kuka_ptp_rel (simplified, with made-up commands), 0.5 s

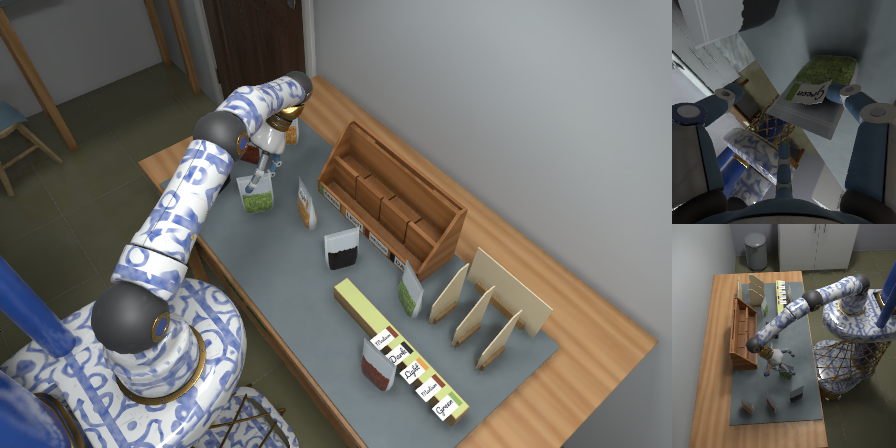R joints -29 70 -4 46 25 97 88, 471 312 142, -61 8 -79, 30 -90 -33, 102, tips 0 -59 147, 51 30 146, -51 30 147. Torso joints 566. Base. Camera 47 -488 1078, 41 46 -79, 74 -67 0

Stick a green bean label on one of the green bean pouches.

PTP_REL {A1 -4.33, A2 1.82, A3 -1.65, A4 -4.79, A5 -10.35, A6 4.00, A7 -13.40}
GRIP(102.0)
